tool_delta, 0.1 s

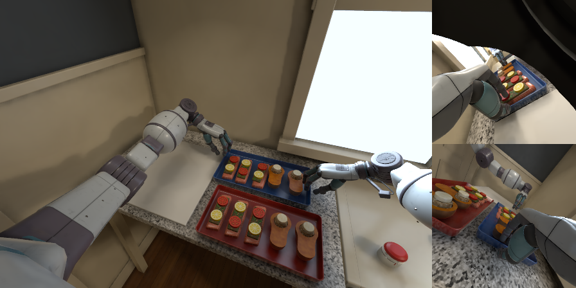R 391 616 517, -31 94 13, -87 -34 36, 18, tips 22 39 153, 30 78 155, 5 77 155. L 23 581 710, 31 94 -13, -87 33 36, 18, tips 22 -39 153, 30 -77 154, 6 -77 155. Base. Head 22 37. Camera 1555, 0 60 80, 100 0 0

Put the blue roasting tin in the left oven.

R501496511500500500501t500500500i500500500m500500500 L501500500500500500499t500500499i500500500m500500500 B500500500
